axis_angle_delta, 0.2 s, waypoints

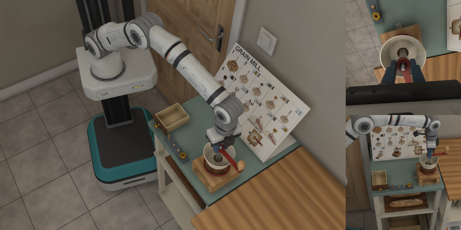R 660 314 200, 0 0 -100, -14 99 0, 29. Base. Camera 1183 -17 1224, -56 17 -81, 28 96 0

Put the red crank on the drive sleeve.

position: 0.0 0.0 -1.0; rotation: -0.25 0.96 0.16 0.7; gripper: 0.0
base: 0.0 0.0 0.0
